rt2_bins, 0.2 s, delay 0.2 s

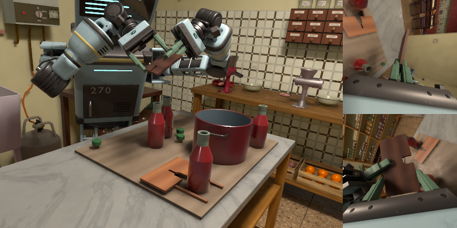R 565 73 313, 65 47 -59, 0 -78 -62, 86. L 616 103 325, 35 -75 -56, -7 -62 78, 6. Base. Camera 1361 -171 393, -89 35 -30, 35 94 6

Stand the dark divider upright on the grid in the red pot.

0 128 128 128 128 128 128 12 128 128 128 128 128 128 255 128 128 128
